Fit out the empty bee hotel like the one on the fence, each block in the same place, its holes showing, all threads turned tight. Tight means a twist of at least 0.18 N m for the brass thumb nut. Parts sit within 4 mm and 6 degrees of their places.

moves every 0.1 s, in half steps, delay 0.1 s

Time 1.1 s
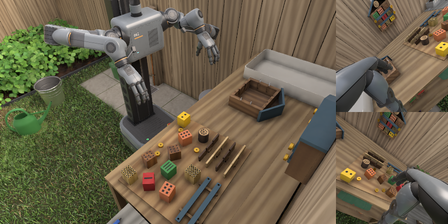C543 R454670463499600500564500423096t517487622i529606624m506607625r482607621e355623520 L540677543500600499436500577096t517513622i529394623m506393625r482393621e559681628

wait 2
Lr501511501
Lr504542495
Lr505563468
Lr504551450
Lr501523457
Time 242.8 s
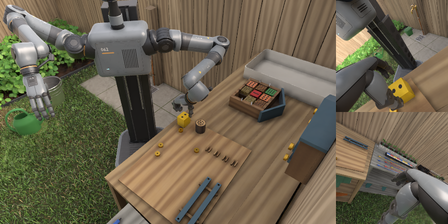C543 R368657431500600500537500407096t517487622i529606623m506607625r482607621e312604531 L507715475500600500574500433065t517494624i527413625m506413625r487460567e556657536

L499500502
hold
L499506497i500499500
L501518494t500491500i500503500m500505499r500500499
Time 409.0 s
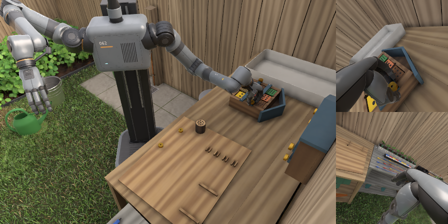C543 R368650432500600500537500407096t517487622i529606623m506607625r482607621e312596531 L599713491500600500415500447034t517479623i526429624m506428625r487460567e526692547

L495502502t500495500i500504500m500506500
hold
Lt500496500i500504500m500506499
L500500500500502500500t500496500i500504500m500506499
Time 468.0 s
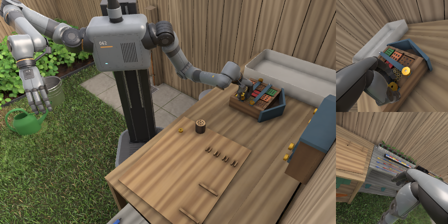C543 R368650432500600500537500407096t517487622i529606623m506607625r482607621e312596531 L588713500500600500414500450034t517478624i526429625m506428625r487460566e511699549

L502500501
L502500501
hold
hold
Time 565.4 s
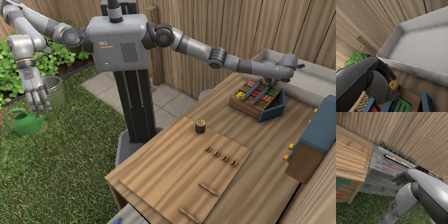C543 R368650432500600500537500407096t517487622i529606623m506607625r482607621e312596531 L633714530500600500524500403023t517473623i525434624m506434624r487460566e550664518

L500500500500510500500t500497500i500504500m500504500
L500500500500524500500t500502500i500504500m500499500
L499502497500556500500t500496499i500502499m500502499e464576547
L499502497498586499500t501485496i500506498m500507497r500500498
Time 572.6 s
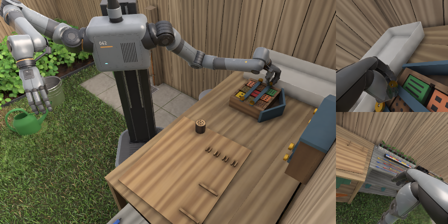C543 R368650432500600500537500407096t517487622i529606623m506607625r482607621e312596531 L633714531500600500405500469016t516468623i525438625m506435625r487459558e529686555

L497502494498602499500t504477491r500499499
R498500499 L497502494497602501500
L496502495499600502500
L496502495499602502500
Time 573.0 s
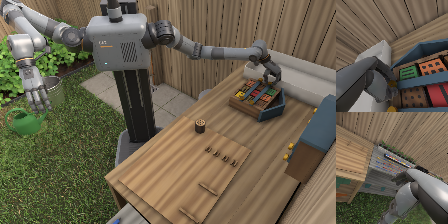C543 R368650432500600500537500407096t517487622i529606623m506607625r482607621e312596531 L633714531500600501413500550016t515469623i525438625m506435625r487458557e529678570

L496502495497602501500
L497500496497602501500
L497498496499594502500
L498498495499574502500
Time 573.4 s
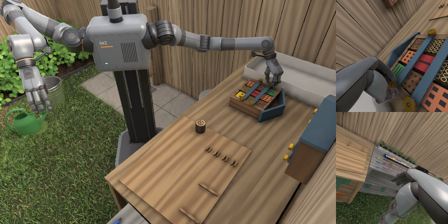C543 R368650432500600500537500407096t517487622i529606623m506607625r482607621e312596532 L633714531501600501470500595016t516470623i525440624m506436624r487458557e541665565

L499498497499558502500
R499502497 L498498499499550502500
L498496499500540500500
hold
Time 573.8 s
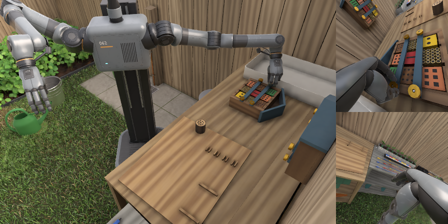C543 R368650432500600500537500407096t517487622i529606623m506607625r482607621e312596532 L633714531501600500507500600016t517471623i525440624m506437624r487458557e551655552

L499496497501506503500
hold
hold
hold
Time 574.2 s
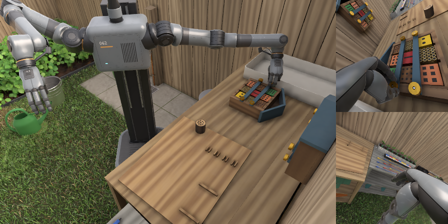C543 R368650432500600500537500407096t517487622i529606623m506607625r482607621e312596531 L633714531500600500510500600016t517471623i525440624m506437624r487458557e553653549

L499496497500498500500t502485496i500506498m500506497
L499496497500496500500t500499500i500501500m500501500
L497496496500488500500t500501500i500499500m500499500
L497498496500478500500t500501500i500499500m500499500
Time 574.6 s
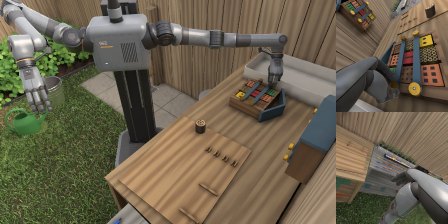C543 R368650432500600500537500407096t517487622i529606623m506607625r482607621e312596531 L633714531500600500507500600018t517473624i525439625m506437625r487458557e552654550

L496500498499456502500t500500499i500498500m500498500
L496502498499436502500t500501499i500497500m500497500
L498502499500422500500t501505499i501491500m500493500r500501503
L499500497500410500500t501505500r500501505
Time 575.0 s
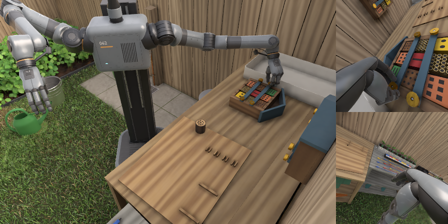C543 R368650432500600500537500407096t517487622i529606623m506607625r482607621e312596531 L633714531500600501463499593026t517476623i525435625m506433625r487458558e540666567

L499500497499402502500t500503500r500502506
L499502497499400502500t500500501r500501506e448546522
L502502496500400500500
L504500497500400500500t500499500r500500503
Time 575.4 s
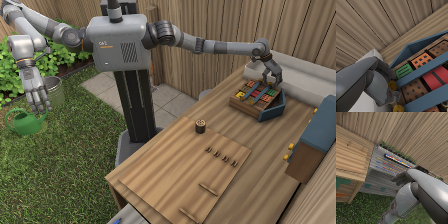C543 R368650432500600500537500407096t517487622i529606623m506607625r482607621e312596531 L633714531499600500410499544033t517479624i526429625m506429625r487460565e529676572

L504500497500400500500
L503500499502398501500
L504500500502398501500
L504500500502398501500
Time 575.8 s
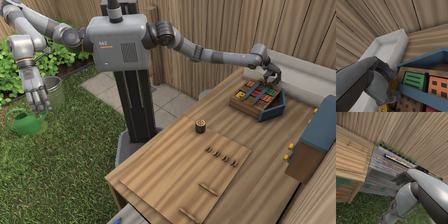C543 R368650432500600500537500407096t517487622i529606623m506607625r482607621e312596531 L634714531500600499404500471033t517478623i526429625m506429625r487460566e529684561

L504500502504398502500
L503500504504398502500
L501498503502398501500
L501498503501398503500
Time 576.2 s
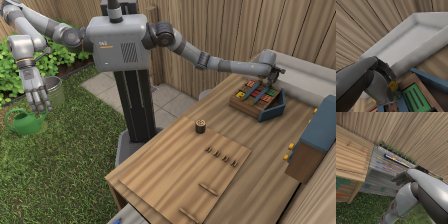C543 R368650432500600500537500407096t517487622i529606623m506607625r482607621e312596531 L634714531501600499442500418033t517478623i526429625m506429625r487460567e535684547

L501498503501404503500
L500496504501416503500
L499496502501430503500e545424436
L499498502501442503500
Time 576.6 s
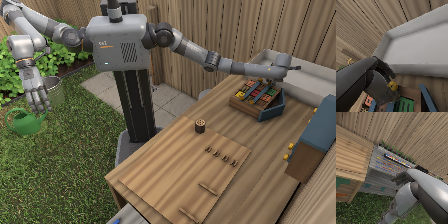C543 R368650431500600500537500407096t517487622i529606623m506607625r482607621e312596531 L634714531500600499510499401033t517478623i526429625m506429625r487460567e548670524

L498498504502466501500
L498498504
L499500502
hold
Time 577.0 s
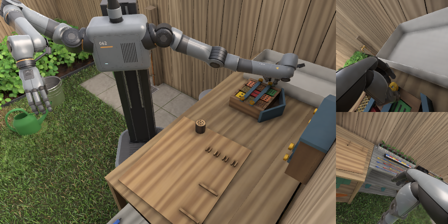C543 R368650432500600500537500407096t517487622i529606623m506607625r482607621e312596531 L634714532500600500525500403033t517478623i526429625m506429625r487460567e551663519

Lt500497500i500504500m500504500
L498500495t500496500i500505500m500505500
L497502492t500496500i500505500m500505500
Lt500496500i500505500m500505500
L498500499500502500500t500497500i500505500m500505500
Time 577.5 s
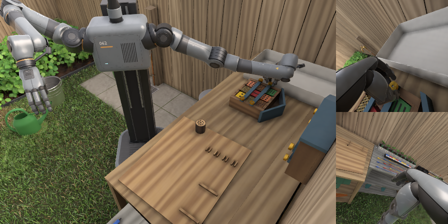C543 R368650432500600500537500407096t517487622i529606623m506607625r482607621e312596531 L634714531500600500525500403024t517474623i525434625m506434625r487460567e551663519

Lt500497500i500505500m500505500
L500500500498504499500t499500500i500501500m500501500
L501500498498512499500t501489497i500505498m500505497r500500499
L500502496500530500500t502480494i499510497m500509496r500500497
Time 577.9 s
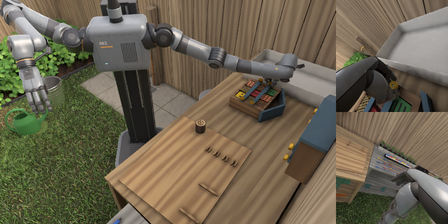C543 R368650432500600500537500407096t517487622i529606623m506607625r482607621e312596531 L633714531500600500522500402020t517473624i525436625m506437625r487460567e550666521

L500502496500562500500t503475491i499513495m500512494e462572550
L499500497500588500500t502478492i499514495r500500497
L499500497500600500500t502478492i499515495m500513494r500500497
L498502495500602500500m500513495r500500497
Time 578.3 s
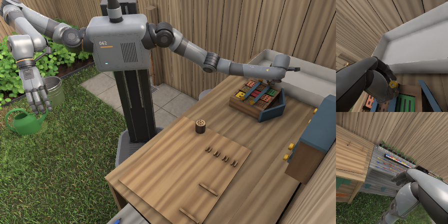C543 R368650432500600500537500407096t517487622i529606623m506607625r482607621e312596531 L634714531500600500472500404016t518469623i525437624m506437624r487460563e540681536

L498502495498602499500r500500497
L498502495498602499500r500500497
L498502495498602499500e462504589
L497502494500602500500
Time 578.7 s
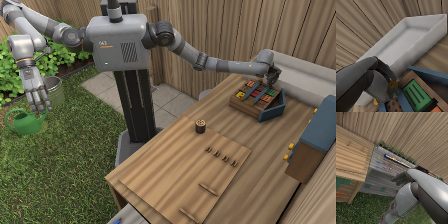C543 R368650432500600500538500407096t517487622i529606623m506607625r482607621e312596531 L633714531500600500414500450016t518469623i525437625m506437624r487460559e530686555

L497504494499600502500r500499499
R499500497 L497504494497600501500
L495504493497602501500
R499500497 L495504493499602502500r500499499
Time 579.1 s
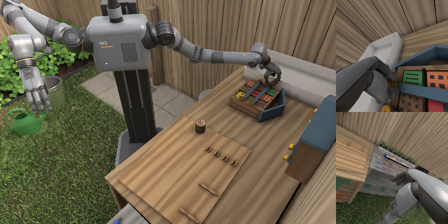C543 R368650432500600500538500407096t517487622i529606623m506607625r482607621e312596531 L633714531500600501401500513016t517469623i525437625m506437625r487459558e527682566

L497504494499602502500
L496502495497602501500
L496502495497600501500i499512496r500499499
L497500496499596502500
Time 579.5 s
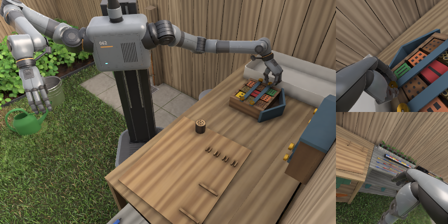C543 R368650432500600500537500407096t517487622i529606623m506607625r482607621e312596531 L633714531501600501445500583016t516470623i525438624m506437625r487458557e537668569

L497500496499576502500
L497500496499558502500
R501502498 L498498499499550502500
L498498499501542503500
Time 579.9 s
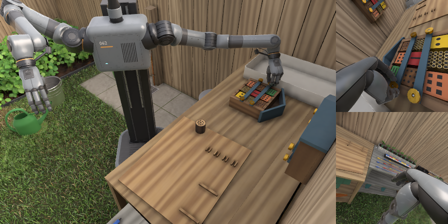C543 R367650432500600500537500407096t517487622i529606623m506607625r482607621e312596532 L633714531501600500495500600016t517471623i525439624m506439624r486457556e549658556

L496498498502524501500
R499500497
Lm500510495
hold
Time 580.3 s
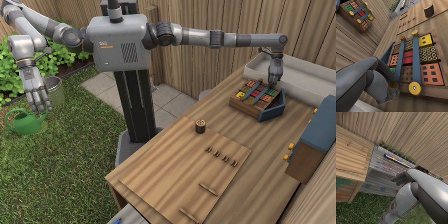C543 R368650432500600500537500407096t517487622i529606623m506607625r482607621e312596531 L633714531501600500510500599016t518471623i525439624m506439624r486457556e552654550

Lt501483495i499507497m500507497
Lt500496499i500502499m500502499
L496498498499498502500t500501500i500499500m500499500
L496498498501492503500t500501500i500499500m500499500
L498498499501488503500t500501500i500498500m500498500
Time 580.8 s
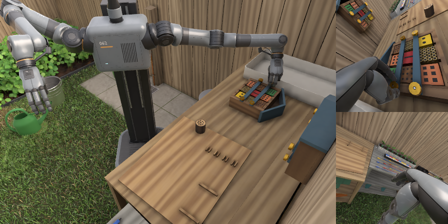C543 R368650432500600500537500407096t517487622i529606623m506607625r482607621e312596531 L633714531501600500509500600020t518474623i525438624m506438624r486457556e551655552

L499498502499488502500t500501500i500497500m500498500
L501500503499480502500t500505500i501492501m500491500r500501502
L500500500502458501500t500506500i501493500m500492500r500502506
L498502499502438501500t500503500r500503507
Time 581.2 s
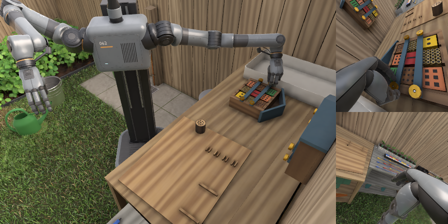C543 R368650431500600500537500407096t517487622i529606623m506607625r482607621e312596531 L633714531500600500498500600025t517476623i525434625m506434625r486458557e549657556

L497502501500424500500i500498500r500501506
L498502499500408500500t500499500r500500504
L500502496500398500500r500500503
L501500494498392499500r500500502
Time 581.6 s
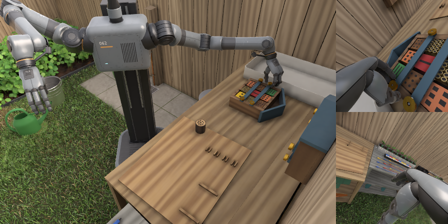C543 R368650432500600500537500407096t517487622i529606623m506607625r482607621e312596531 L633714532499600501437499578034t517479623i526428625m506428625r487460565e533670573

L501500494498392499500e463550492
L502500496500392500500
L504500497502392501500
L504500500502392501500
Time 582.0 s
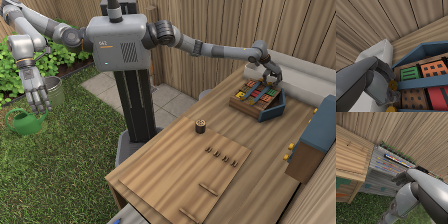C543 R368650432500600500537500407096t517487622i529606623m506607625r482607621e312596531 L633714531500600500400500509034t517479623i526428625m506428625r487460566e528680568

L504500500502390501500
L504500502502388501500
L502498501502402501500
L500498500504444502500
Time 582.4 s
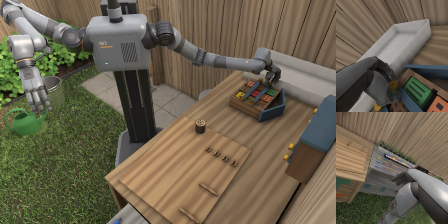C543 R368650432500600500537500407096t517487622i529606623m506607625r482607621e312596531 L634714531500600498424499435034t517479623i526428625m506428625r487460566e534684550

L500498500504482502500
hold
hold
L498500499t499497500i500504500m500504500
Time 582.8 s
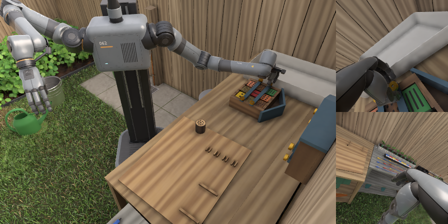C543 R368650432500600500537500407096t517487622i529606623m506607625r482607621e312596531 L634714531500600500435500424034t517479623i526428625m506428625r487460566e536683547

L497500496t499496500i500505500m500505500
Lt500496500i499505500m500505500
Lt500496500i499505500m500505500
L500500500500502500500t500496500i499505500m500505500
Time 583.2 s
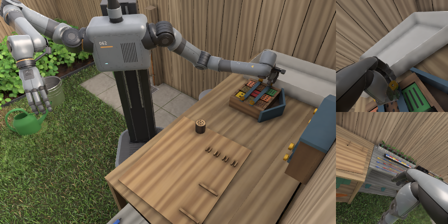C543 R368650431500600500537500407096t517487622i529606623m506607625r482607621e312596531 L634714531500600500435500424025t517475623i525434625m506433625r487460566e536683547

Li499506500m500505500
L500500500500502500500t500501500i500502500m500501500
L500500500500502500500t501490498i500506498m500505498r500500499
L498500499500504500500t502479493i499511496m500509495r500500497
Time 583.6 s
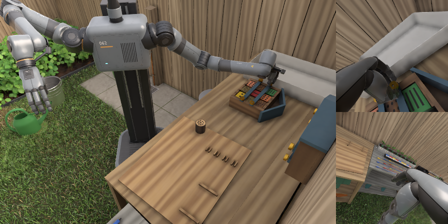C543 R368650432500600500537500407096t517487622i529606623m506607625r482607621e312596531 L634714531500600500434500425020t517473624i525436625m506437625r487460566e536683548

L498500499500514500500t503471489i499515494m500513494
L498500499500546500500r500500497
L499500497500580500500t504473490i499517494m500513494r500500497e471498573
L498500499498598499500r500500497
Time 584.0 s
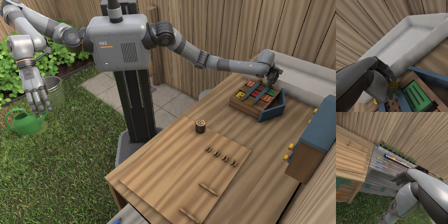C543 R368650431500600500537500407096t517487622i529606623m506607625r482607621e312596531 L634714531500600501418500443016t516470623i525437625m506438624r487460563e532684556

L496502498497600501500r500500497
R500500500 L497502496499600502500
L497502494498594499500r500499497
L497502494498558499500
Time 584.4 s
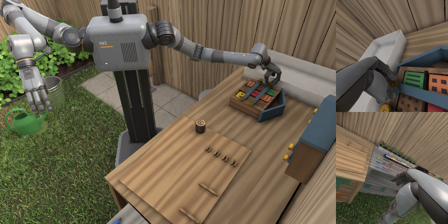C543 R368650432500600500537500407096t517487622i529606623m506607625r482607621e312596531 L634714531500600501401499513016t518470623i525437625m506438624r487460559e528678570

L498500495498522499500
Lt501474490r500499499
hold
L497502494499500502500
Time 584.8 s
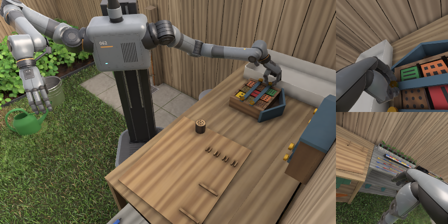C543 R368650432500600500538500407096t517487622i529606623m506607625r482607621e312596531 L634714531501600500405501531015t518470623i525437625m506438624r487458557e528677572

R498500499 L497502494499510502500
L497502494499524502500
L497502494500546500500
L497500494500560500500
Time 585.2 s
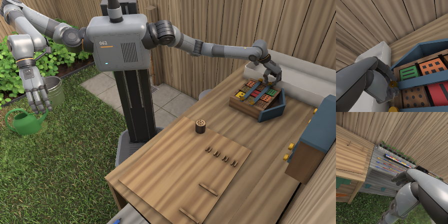C543 R368650432500600500537500407096t517487622i529606623m506607625r482607621e312596532 L634714531500600500409500542015t517470623i525438625m506438624r487458557e529675573

L497500494499544502500
hold
hold
hold
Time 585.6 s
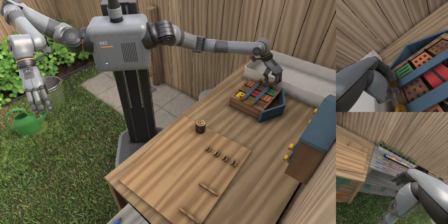C543 R368650432500600500537500407096t517487622i529606623m506607625r482607621e312596532 L634714532500600500423500563015t518470623i525438625m506438624r487458557e531672573

R499502497 L499498497500500500500
hold
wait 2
L498500499500500500500
hold
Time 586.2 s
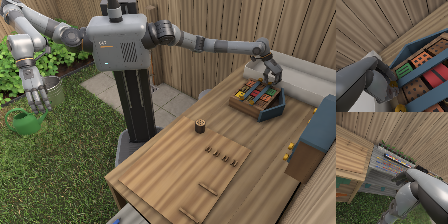C543 R368650432500600500537500407096t517487622i529606623m506607625r482607621e312596532 L634714532501600500423501563015t518470623i525438625m506439624r487458557e531672574

Lt499474489m500512495r500499499
hold
L500500500500500500500
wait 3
L497500496t500479493i499513496m500510496
L497500494501500503500t500492498i500505499m500504499
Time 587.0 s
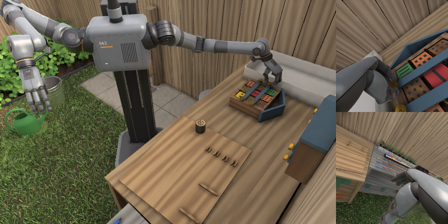C543 R367650432500600500537500407096t517487622i529606623m506607625r482607621e312596532 L634714532501600500422501563015t517470623i525438625m506439624r486457556e531672574

L497500494501496503500t500501500i500499500m500499500
L496500495499492502500t500501500
R496500498 L497500496499488502500t500501500i500498500m500498500
L501498498502484501500t500502500i500498500m500498500
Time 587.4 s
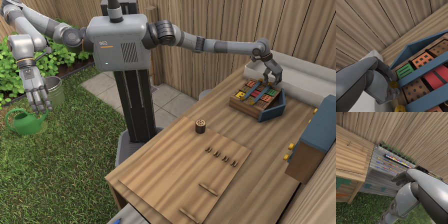C543 R368650432500600500537500407096t517487622i529606623m506607625r482607621e312596531 L634714532501600500420501560019t517472623i525436625m506437624r486457556e531672574

L500498500502460501500t500504500i501494500m500495500r500500501
L500500500500436500500t500507500i501493500m500492500r500501505
L502502501500424500500t500505500m500494500r500503506
L502502501500426500500t500502501i500498500m500497500r500502507
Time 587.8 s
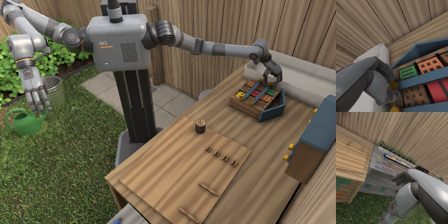C543 R367650432500600500537500407096t517487622i529606623m506607625r482607621e312596532 L634713531500600500404500528031t517477623i526429625m506430625r487458559e528678571

R503500499 L504500502500454500500r500501505
L502500501502484501500t500499500r500500504
hold
R499500502
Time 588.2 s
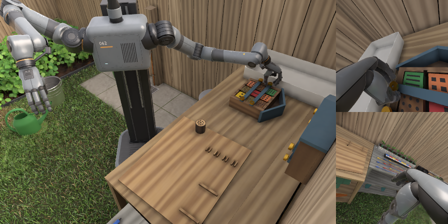C543 R368650431500600500537500407096t517487622i529606623m506607625r482607621e312596531 L634714531500600500400500501033t517478624i526428625m506428625r487460566e528680568

Lt500497500i500504500m500503500r500500501
L498500499t500496500i499506500m500505500
L497502501t500496500i499506500m500505500
L497502501t500496500i499507499m500505500
